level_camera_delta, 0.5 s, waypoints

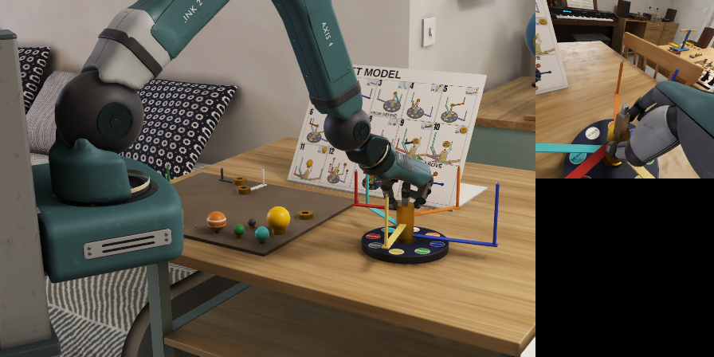R 236 463 1375, 1 86 51, 100 0 -2, 15, tips 16 28 124, 16 70 125, 7 45 63. Base. Camera 1372, -1 29 96, 100 3 0

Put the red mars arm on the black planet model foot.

R500500500500500500519t500486500i500512500m500499508 B500500500
